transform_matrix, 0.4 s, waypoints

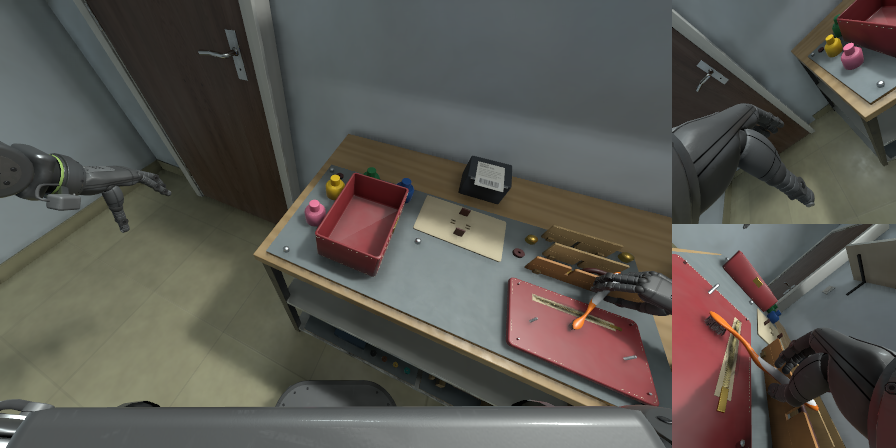R 323 -563 822, 45 23 -86, 59 66 48, 20, tips 12 23 104, 20 56 105, 5 56 105, -8 34 55, -18 33 50. L 441 369 959, 0 0 -100, -94 34 0, 81, tips 13 10 103, 18 -89 104, 3 -90 105, -11 -90 102, -24 -88 86. Base. Head 0 52. Camera 127 -1 1310, 62 0 -79, 0 -100 0
right matrix: -0.674 0.586 0.449 0.323 0.721 0.655 0.227 -0.563 -0.161 0.477 -0.864 0.822; gripper: 0.020; thumb: 0.012 0.023 0.104; index: 0.020 0.056 0.105; middle: 0.005 0.056 0.105; ring: -0.008 0.034 0.055; little: -0.018 0.033 0.050
left matrix: -0.344 -0.939 0.000 0.441 -0.939 0.344 0.004 0.369 -0.004 0.002 -1.000 0.959; gripper: 0.081; thumb: 0.013 0.010 0.103; index: 0.018 -0.089 0.104; middle: 0.003 -0.090 0.105; ring: -0.011 -0.090 0.102; little: -0.024 -0.088 0.086
base: 0.000 0.000 0.000
head: -0.002 0.907

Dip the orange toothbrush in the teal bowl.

right matrix: -0.674 0.586 0.450 0.323 0.721 0.655 0.227 -0.563 -0.161 0.477 -0.864 0.822; gripper: 0.005; thumb: 0.012 0.030 0.104; index: 0.020 0.046 0.106; middle: 0.005 0.047 0.105; ring: -0.009 0.034 0.056
left matrix: -0.344 -0.939 0.000 0.441 -0.939 0.344 0.003 0.369 -0.003 0.001 -1.000 0.959
